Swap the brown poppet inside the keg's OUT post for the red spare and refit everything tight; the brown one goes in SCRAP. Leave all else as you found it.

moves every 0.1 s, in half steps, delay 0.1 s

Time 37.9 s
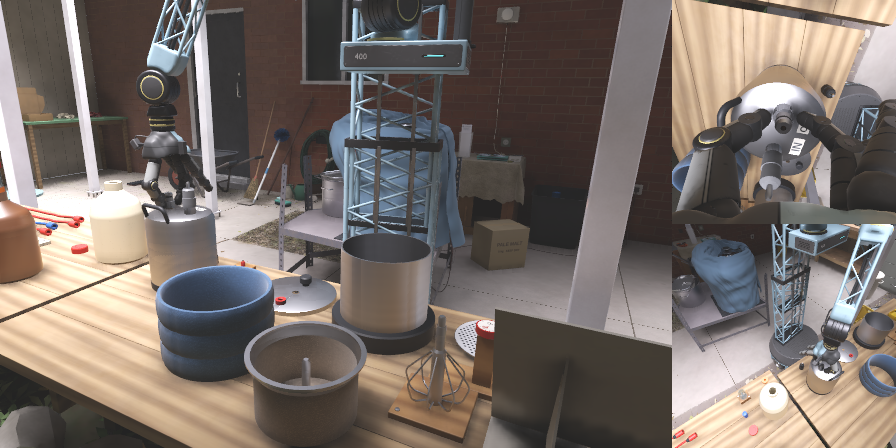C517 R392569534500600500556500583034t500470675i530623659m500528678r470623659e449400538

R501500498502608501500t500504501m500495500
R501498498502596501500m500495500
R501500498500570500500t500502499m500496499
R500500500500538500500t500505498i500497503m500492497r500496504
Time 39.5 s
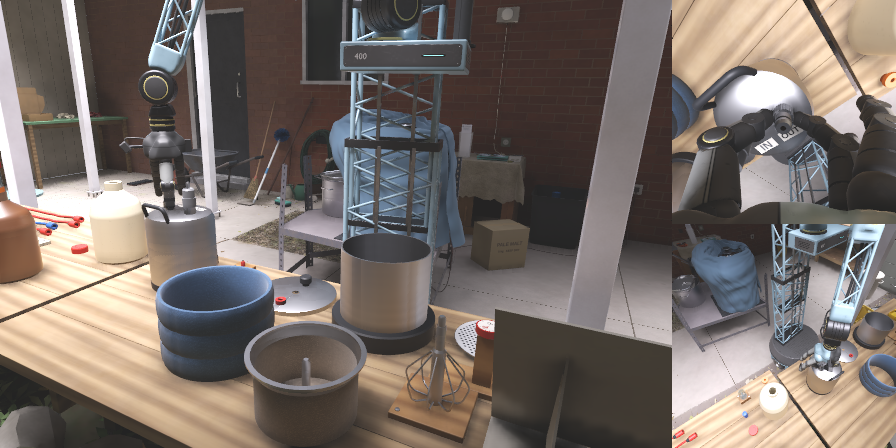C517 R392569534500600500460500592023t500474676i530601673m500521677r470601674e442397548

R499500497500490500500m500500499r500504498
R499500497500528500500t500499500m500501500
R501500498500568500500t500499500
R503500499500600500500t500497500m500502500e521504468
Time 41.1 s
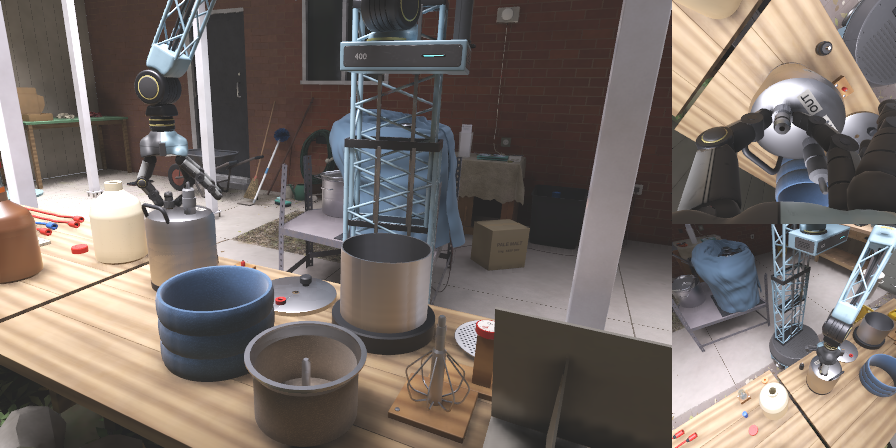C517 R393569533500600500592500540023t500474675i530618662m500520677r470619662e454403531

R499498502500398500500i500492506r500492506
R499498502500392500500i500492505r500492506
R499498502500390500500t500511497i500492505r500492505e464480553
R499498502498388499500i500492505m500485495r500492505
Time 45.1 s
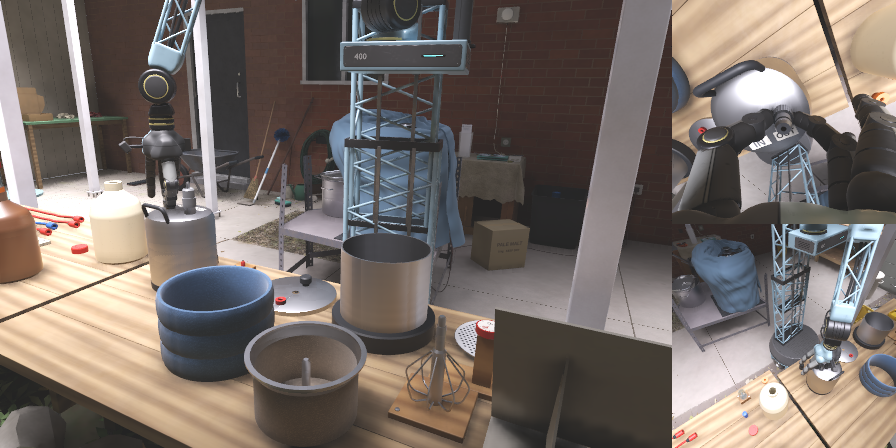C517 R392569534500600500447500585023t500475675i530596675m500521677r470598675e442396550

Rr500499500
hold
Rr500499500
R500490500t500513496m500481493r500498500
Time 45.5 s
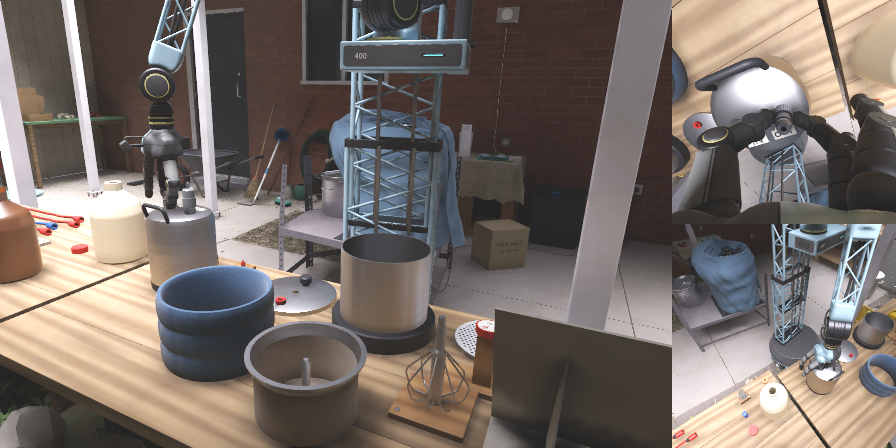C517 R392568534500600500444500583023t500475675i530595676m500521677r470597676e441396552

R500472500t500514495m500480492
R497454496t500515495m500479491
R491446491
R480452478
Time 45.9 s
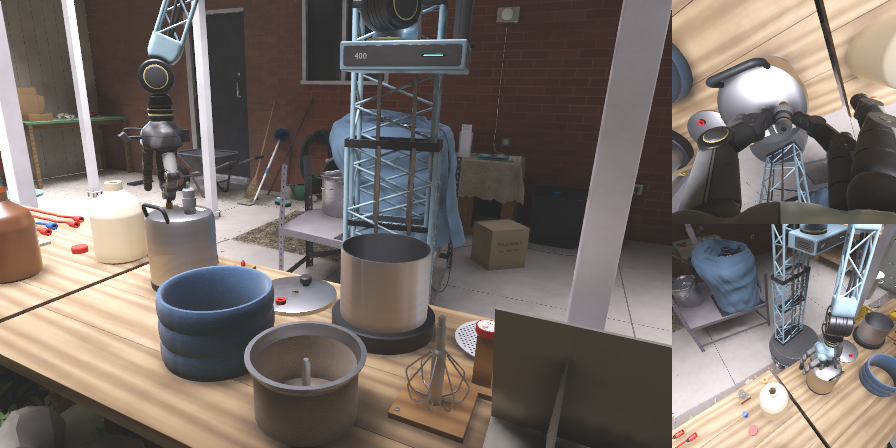C517 R392562534500600500444500583022t500475675i530595676m500521677r470595676e442392552

R462468460
R446484443
R433492430
R430502426
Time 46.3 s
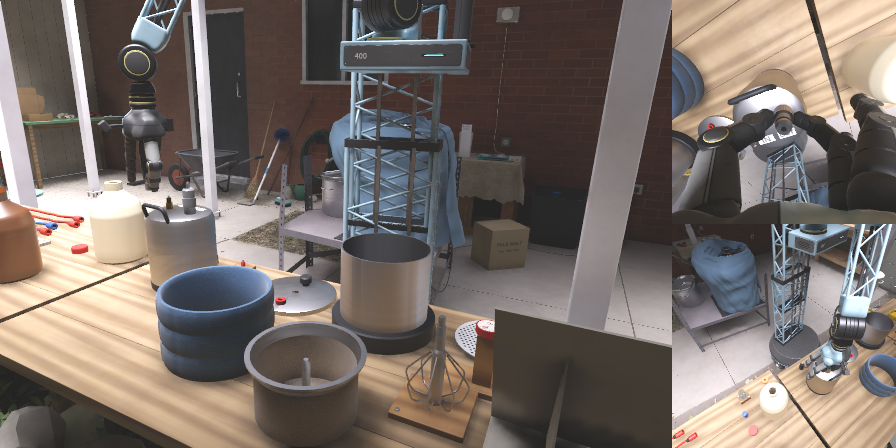C517 R383556525500600500444500583022t500475675i530595676m500521677r470595676e444391550

R435518433
R444542442
R453568451
R464588461
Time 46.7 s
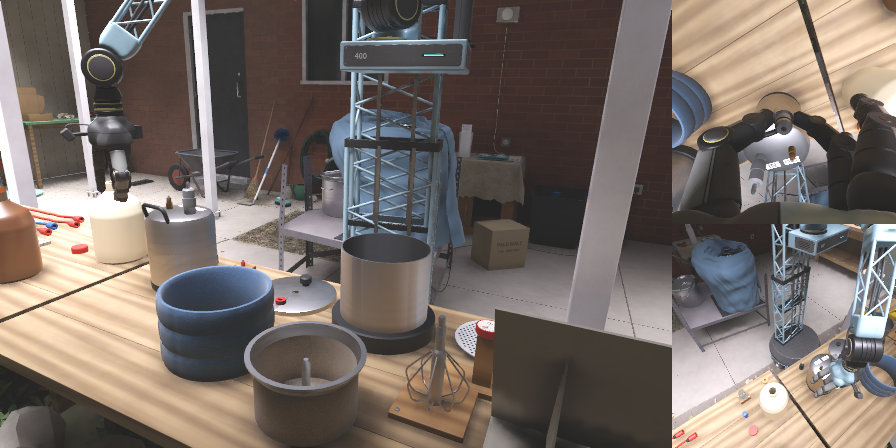C517 R369563510501600501444500583022t500475675i530595676m500521677r470595676e441410542

R472600472
R479606480
R485610486
R489610490
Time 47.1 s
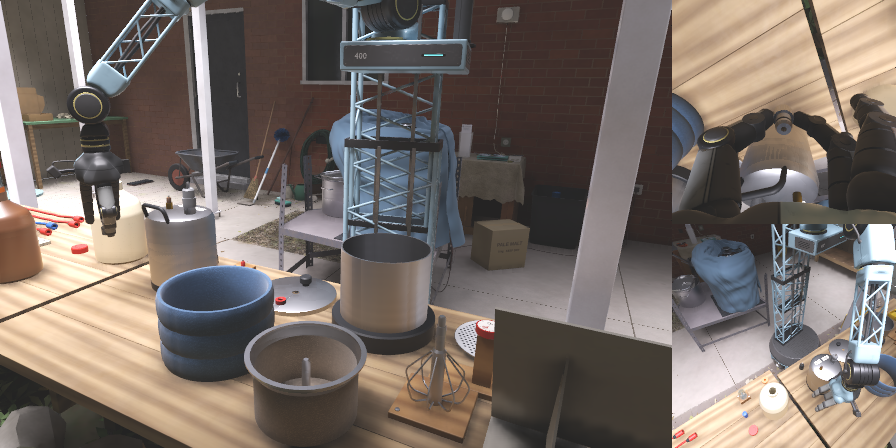C517 R364582505501600501444500583022t500475675i530595676m500521677r470595676e439428541

R492610494
R495610497
R496610498
R500600500
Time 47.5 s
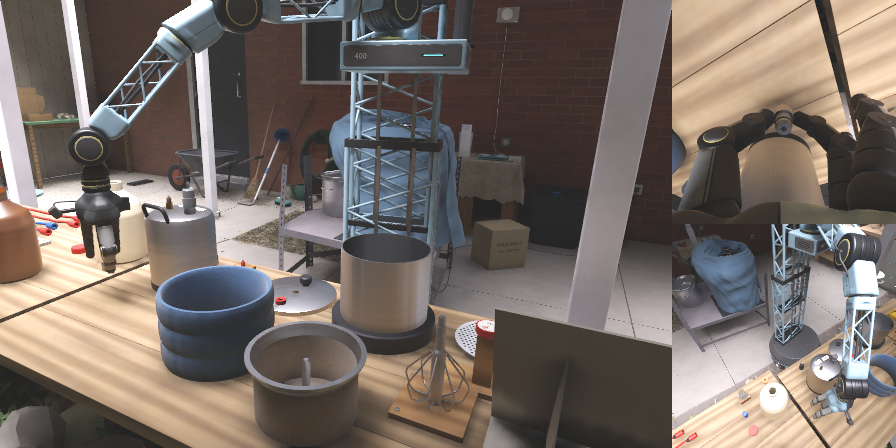C517 R363607504501600501444500583022t500475675i530595676m500521677r470595676e438460543

R502580501
R500558500
R499538502
R499522502
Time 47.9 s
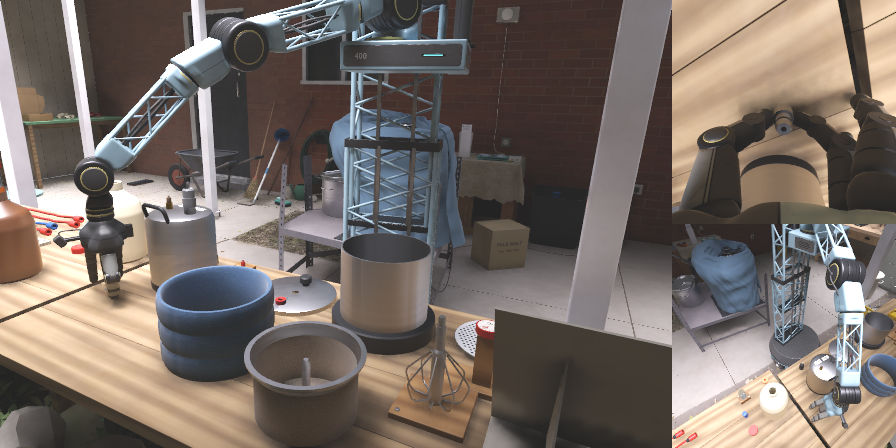C517 R363620504500600501444500583022t500475675i530595676m500521677r470595676e441477546

hold
hold
R500506500500500500500
hold
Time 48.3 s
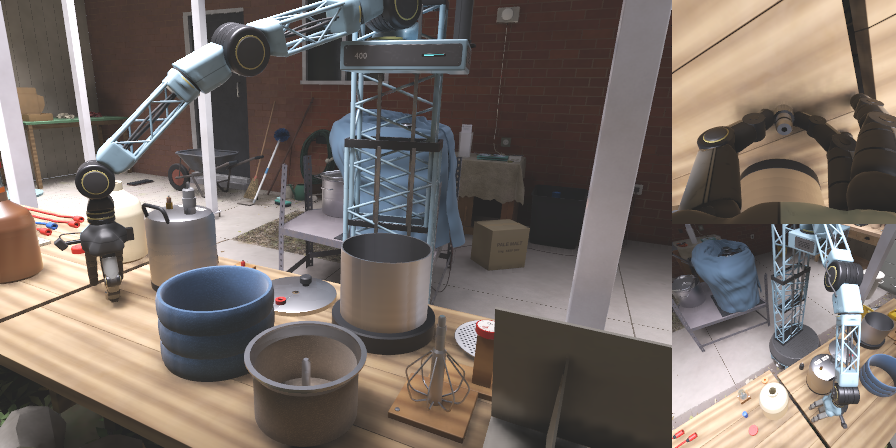C517 R363620503500600500444500583022t500476675i530595676m500521677r470595676e441477547

R501506503
hold
hold
Rt500507498m500487496
R499504502502498501500t500501500m500499500
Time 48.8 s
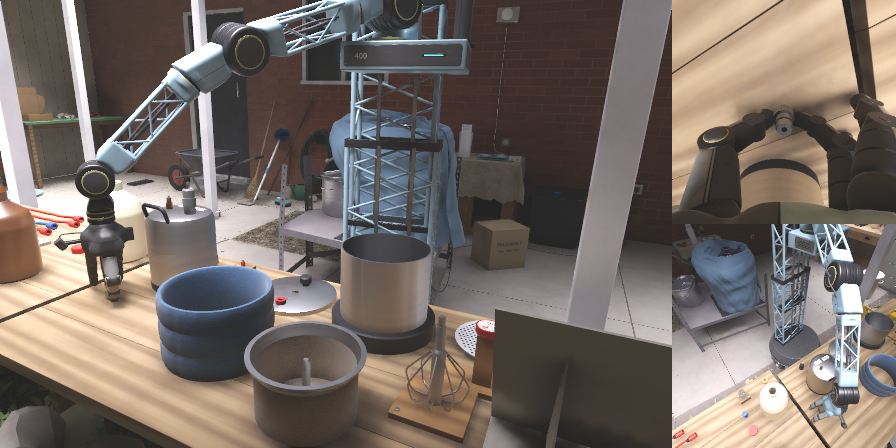C517 R363620503500600499444501583022t500476675i530595676m500521677r470595676e440477547

R500504500502500501500t500499500m500501500
R502504501
Rt500499500
R501502503t500498500m500501500
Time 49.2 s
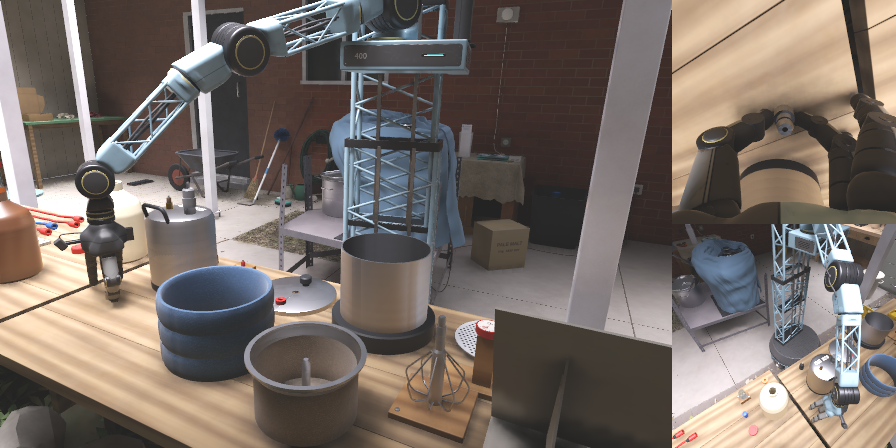C517 R363620503500600500444500583025t500475675i530595676m500523677r470595676e441477546

Rt500494500i500502499m500504500r500502499
R502496501t500490500i500515492m500509500r500514493
R502480501t500489501i500517491m500510500r500517491
R500460500t500493501i500519488m500506501r500520488
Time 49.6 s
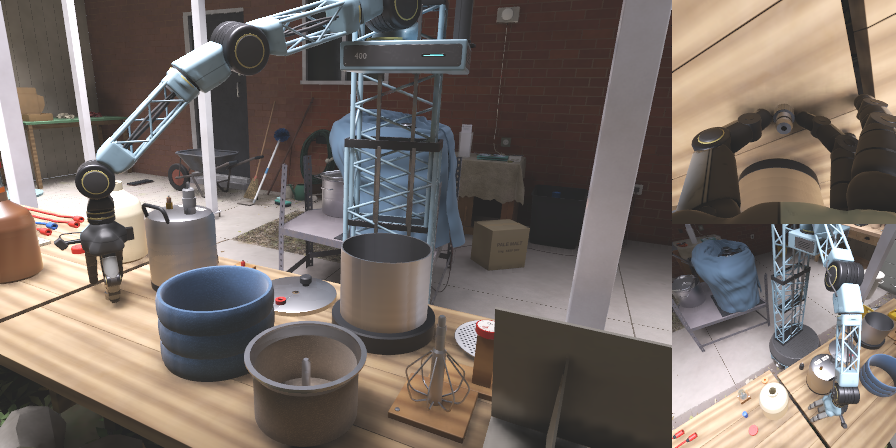C517 R363620504500600500444500583037t500468675i530603672m500529677r470603672e441476546

R501436498503498508500t500499501i500515489m500501501r500517488
R504422500508496515500t500500501i500513490m500500501r500513490e518384438
R507412499512494524500t500504500m500496500
R508410502516492531500t500505500m500494500
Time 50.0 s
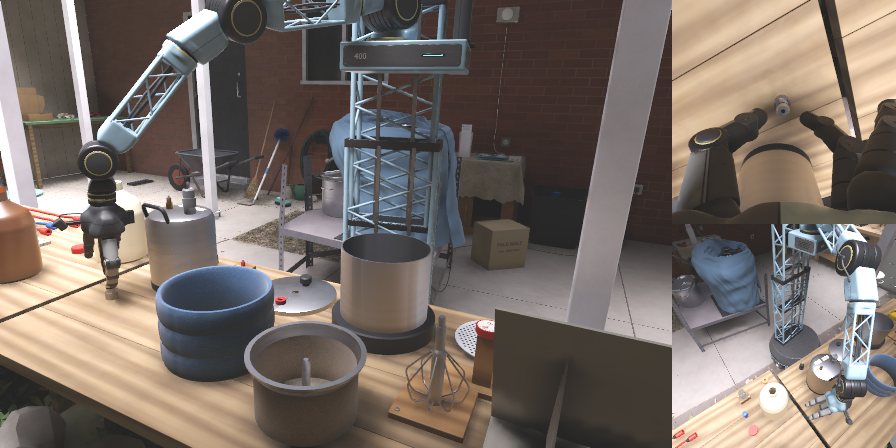C517 R363607504493600503443493582044t500465676i530622659m500532678r470622659e441459539

R509402505516492535500t500505500
R512400508514492534500t500505500m500494500
R515396510511490535500t500505500
R519394516508490533500t500504499m500494498r500499501
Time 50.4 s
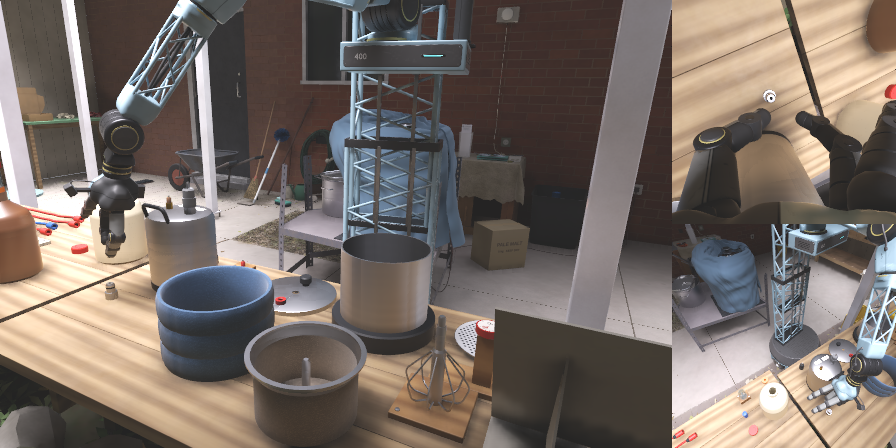C517 R365587505469595510442473577032t500470676i530624657m500525678r470624657e455435522

R524394523502488530500t500501500m500499500r500501500
R527396530498488526500t500501500
R534406540492488521500
R543416549486486513500t500501500
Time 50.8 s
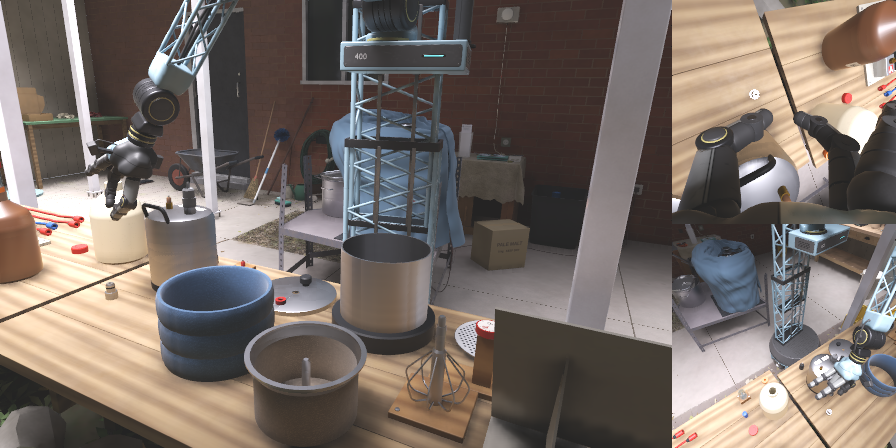C517 R369565510450586506443461572027t500473676i530624657m500523678r470625657e471415513

R551434562479484510500e471384566
R559452573475482505500e450400585
R566474574470482501500e438428590
R563490570468482497500e433456587
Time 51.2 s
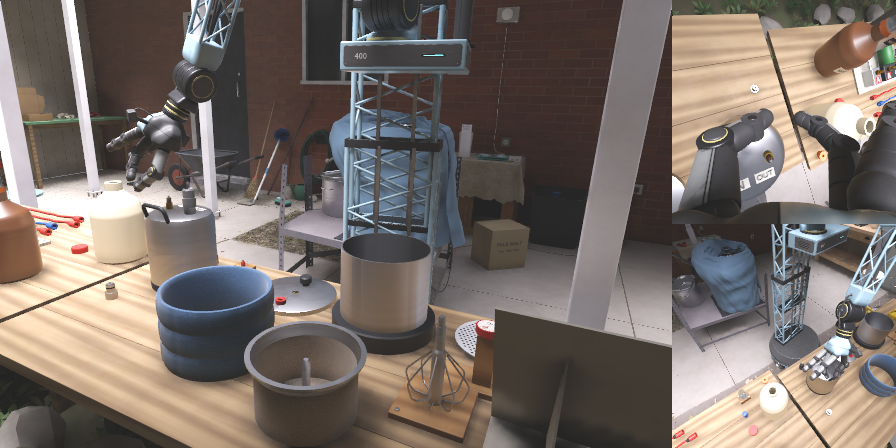C517 R382552525445582484436470570027t500473676i530624657m500524678r470624658e465389528

R560500567467482494500e429480583
R557504565468480493500e420494591
R552504560468482493500e414504598
R545506557468484493500e417516597
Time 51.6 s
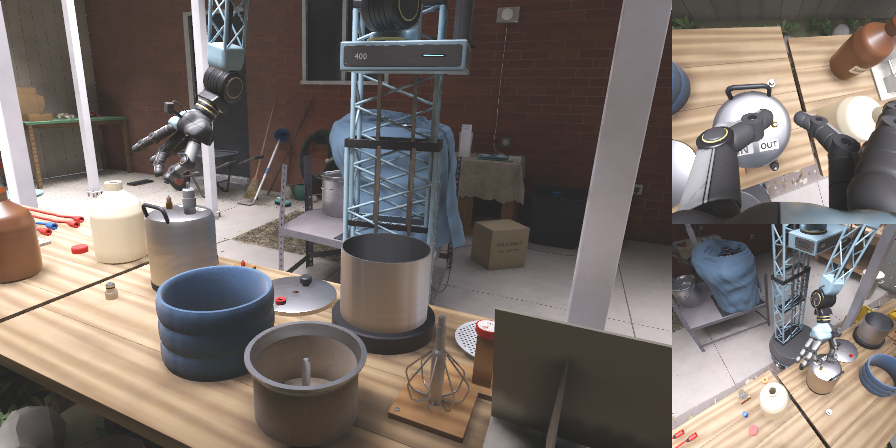C517 R394552537451577460426487566027t500473676i530624657m500524678r470624658e451387544

R535516541474486494500e428530580
R521532524480488494500e440546557
R504540505487492495500
R491542491
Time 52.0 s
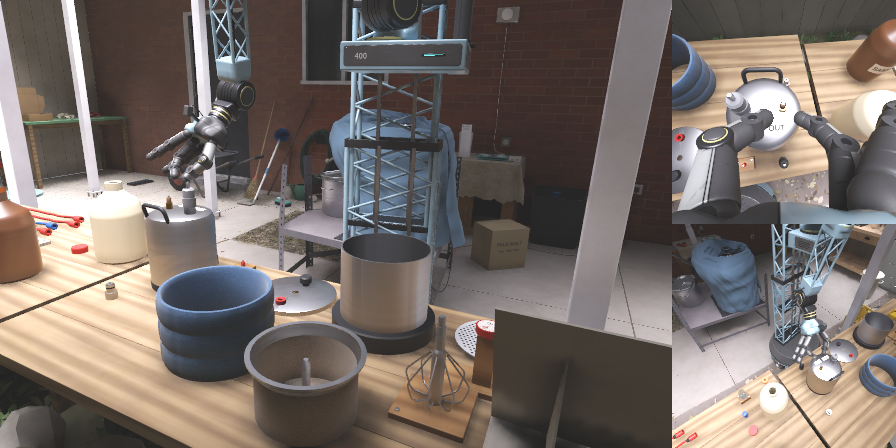C517 R399556542457573447421498561027t500473676i530624657m500524678r470624658e441391555

R487528486
hold
hold
R502500501
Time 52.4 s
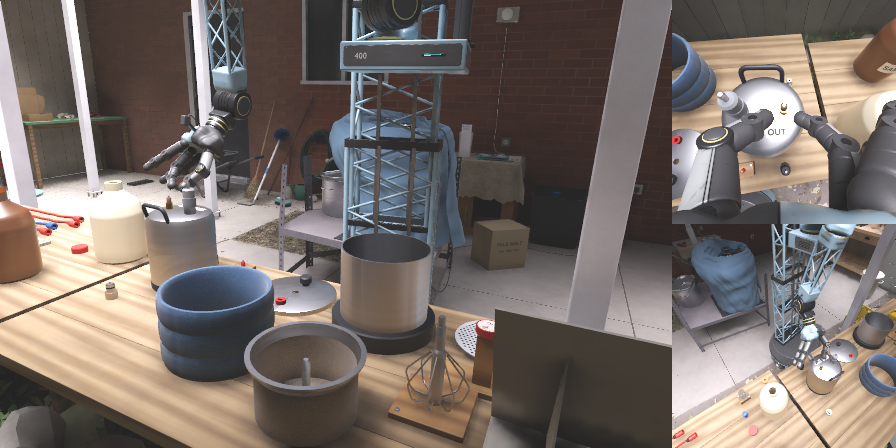C517 R397560540458572445421500561027t500473676i530624657m500524678r470624658e437398556

Rm500499500
R496508495
R488516487t500503499i500499500m500495498r500500499
R484526483t500501500i500500499m500498500r500501499
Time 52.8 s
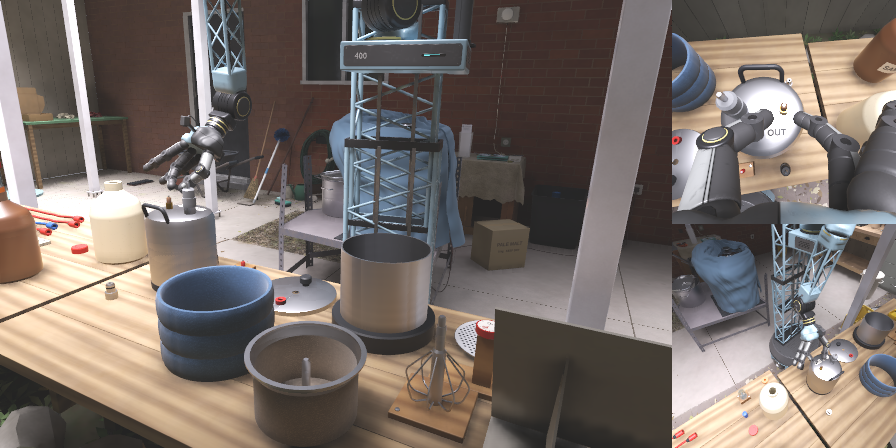C517 R396562540458572445421500561025t500474676i530624658m500522678r470623658e437399556

R481528479i500501499m500498500
R485526481t500503499i500498502m500495498r500501499
R489518486t500502500i500501500m500499500r500503497
R495512493t500504501m500497501
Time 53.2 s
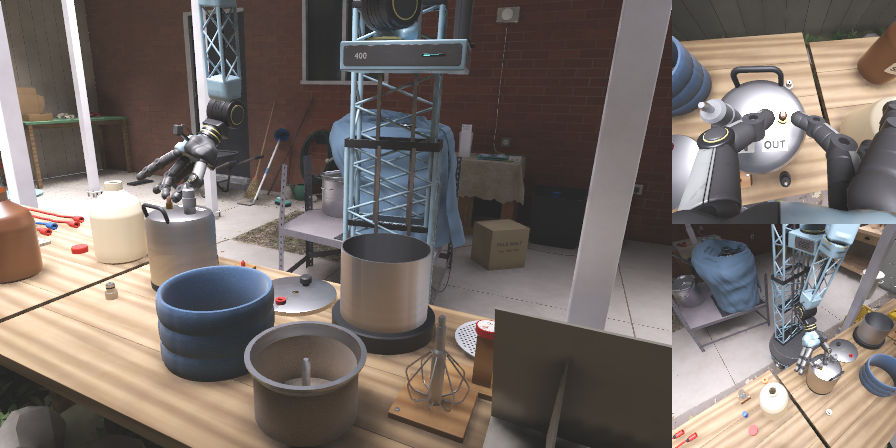C517 R393567536458572445421500561020t500476675i530623658m500518677r470621660e436403555

R496504495499498502500t500503501
Rt500504500m500496500
R500500500500502500500t500505500m500495500
Rt500505500m500495500
